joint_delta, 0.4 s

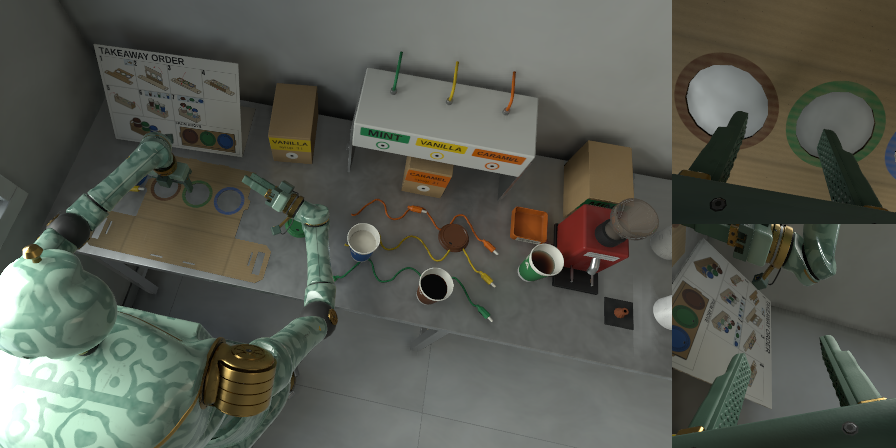R joints 34 20 -30 65 -61 67 116, 564 -72 169, 31 93 20, -56 1 83, 60. L joints 54 15 -45 63 80 -117 -113, 558 175 37, -1 1 -100, -3 -100 -1, 60. Torso joints 370. Base. Camera 45 -398 1277, 37 6 -93, 20 -98 1

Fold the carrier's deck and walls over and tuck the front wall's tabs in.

R501499500498500501499500 L489491491462455564454500 B500500500
